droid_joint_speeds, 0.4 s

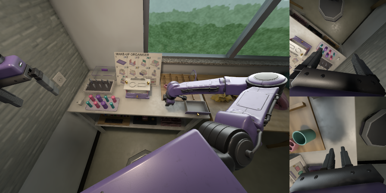R joints 128 79 22 124 -92 -70 7, 394 -360 86, 13 -6 -99, -87 48 -14, 22. L joints 151 45 56 102 -9 -118 86, 437 207 469, 0 0 -100, 0 100 0, 94. Torso joints 781. Base. Head -26 54. Camera 115 -33 727, 52 -25 -81, -43 -90 0

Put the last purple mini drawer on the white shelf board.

[-0.28, 1.39, 0.73, 0.08, 0.11, -0.93, -0.77, 0.77, 0.00, 0.00, 0.00, 0.00, 0.00, 0.00, 0.00, 0.00, -0.001, 0.000, 0.000, 0.000, 0.00, 0.00]
